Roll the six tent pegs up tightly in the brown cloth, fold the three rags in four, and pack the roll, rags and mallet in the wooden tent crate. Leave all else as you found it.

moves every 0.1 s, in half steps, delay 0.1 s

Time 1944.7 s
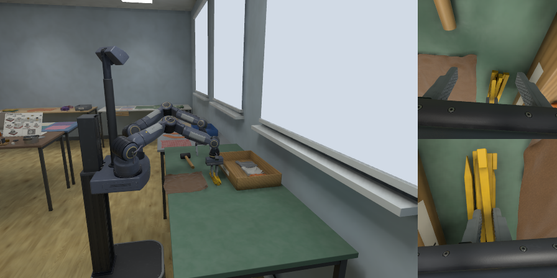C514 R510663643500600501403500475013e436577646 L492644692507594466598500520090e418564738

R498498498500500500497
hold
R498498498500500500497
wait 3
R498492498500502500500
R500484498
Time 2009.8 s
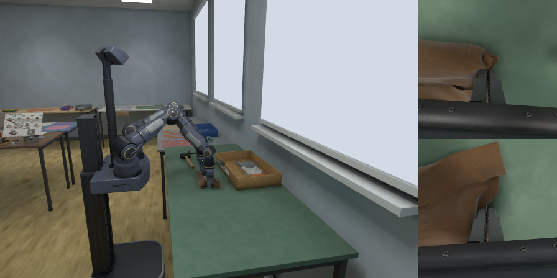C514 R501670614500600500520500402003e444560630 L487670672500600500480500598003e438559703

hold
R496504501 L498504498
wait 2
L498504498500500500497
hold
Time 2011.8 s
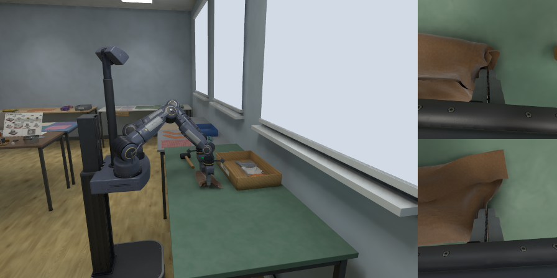C514 R500665615500600500520500402002e442557631 L487666671500600500479500598002e436556703

L498498500
hold
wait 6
L498506502
L497512504
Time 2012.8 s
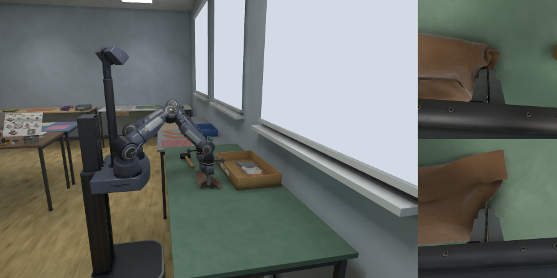C514 R500666615500600500520500402002e442557631 L487665671500600500479500598002e436556703

L499514504
L499512504
L497506504
hold
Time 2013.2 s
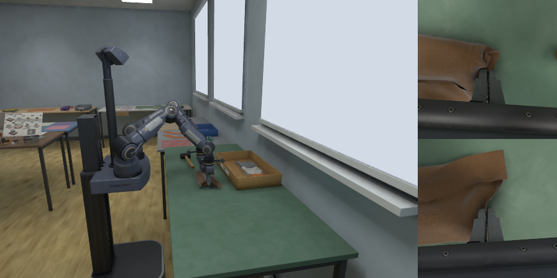C514 R500666615500600500520500402002e442557631 L487668672500600500479500598002e437557703

hold
hold
L497500504500502500510
L497500508500502500516
L496498509
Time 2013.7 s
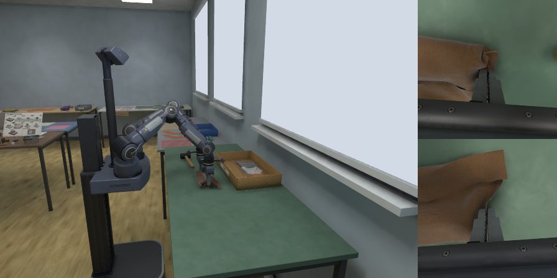C514 R500666615500600500520500402002e442557631 L487669672500600500480500598002e437558704

L496498509500500500526
L496498511
L496496511502500500522
L496492511
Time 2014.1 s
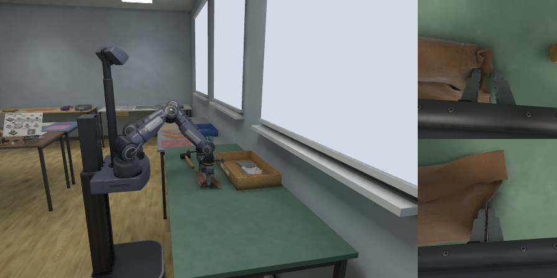C514 R500666615500600500520500402002e442557631 L486669675500600500480500598027e436557705

L496490511500500500506
L496482513
L496474513
L494466509
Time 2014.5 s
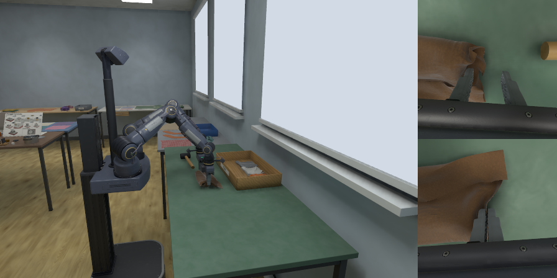C514 R500666615500600500520500402002e442557631 L486667678500600500480500598042e435556707

L495466505
R498498498 L498476502
L498490500500500500503
hold
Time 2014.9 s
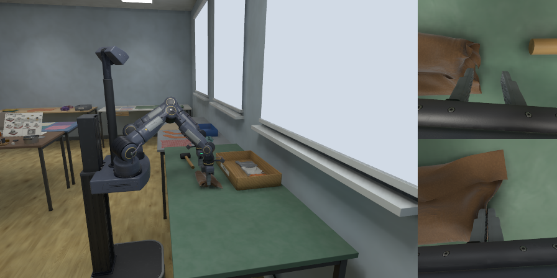C514 R500666615500600500520500402002e442557631 L485660679500600500480500598042e432552708

hold
hold
hold
hold
L501502492500492500500
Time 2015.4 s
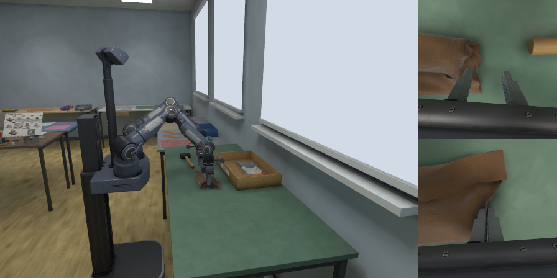C514 R500666615500600500520500402002e442557631 L485660679500600500480500598045e432552708

L505502485500486500500
L506502481500484500503
L506504481500484500500
L506504479500484500500
